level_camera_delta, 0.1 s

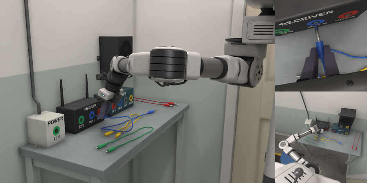R -140 337 1078, -33 93 17, 46 0 89, 13. Base. Camera 398, 0 22 98, 100 0 0

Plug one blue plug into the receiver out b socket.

R495500504500500500488
